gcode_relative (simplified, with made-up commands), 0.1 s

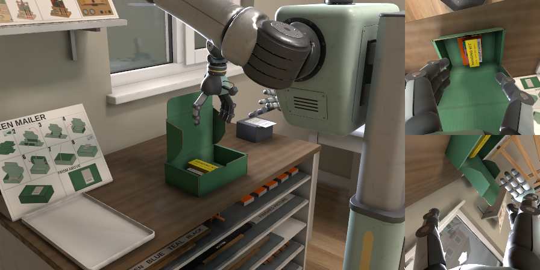R 447 -295 973, 53 83 -18, -63 53 57, 126, tips 0 -75 145, 23 96 135, 0 74 147, -23 102 129. L 444 -23 1002, 12 1 -99, 27 96 4, 89, tips 0 55 145, 23 -51 147, 0 -52 147, -23 -53 147. Base. Camera -335 924 1382, 62 -71 -34, -76 -65 -1

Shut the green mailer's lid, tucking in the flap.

T2 G91 G1 X4.7 Y-0.6 Z17.2 A1.6 B-2.4 C-5.7 S74.7
T2 M100 (thumb) 0.0 -1.2 0.1
T2 M100 (index) 0.0 3.6 0.0
T2 M100 (middle) 0.0 3.3 0.0
T2 M100 (ring) 0.0 2.9 0.0
